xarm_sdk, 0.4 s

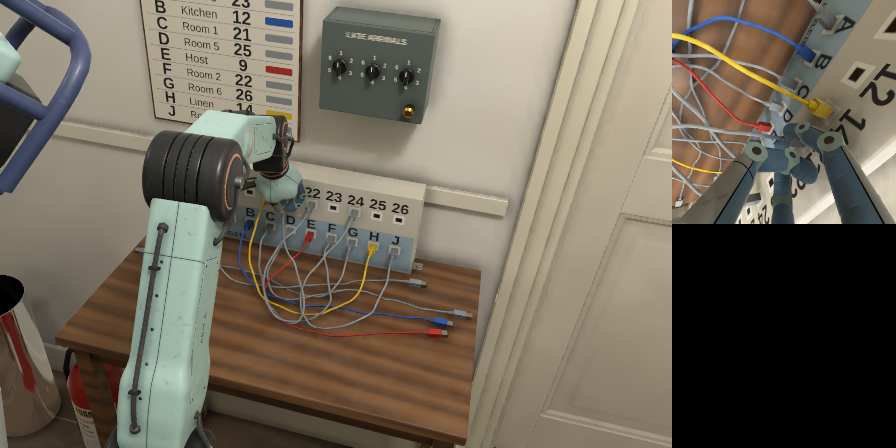R 604 38 143, 46 -1 -89, 89 -1 46, 15, tips 0 25 109, 10 2 146, -11 3 147. Base. Camera -409 -289 843, 80 17 -57, 24 -97 6
arm.set_servo_cartesian([603.8, 38.0, 142.9, 152.8, 0.3, 89.1])
arm.set_gripper_position(90)
arm.move_thumb(0.0, 25.5, 109.1)
arm.move_index(9.7, 1.9, 146.3)
arm.move_middle(-10.7, 3.2, 146.6)
base.move(0.0, 0.0, 0.0)

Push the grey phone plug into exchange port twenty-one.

arm.set_servo_cartesian([603.1, 38.4, 142.6, 152.7, 0.4, 89.2])
arm.set_gripper_position(101)
arm.move_thumb(0.0, 25.5, 107.5)
arm.move_index(3.7, 14.3, 145.8)
arm.move_middle(0.0, 9.7, 145.1)
base.move(0.3, -0.1, 0.0)
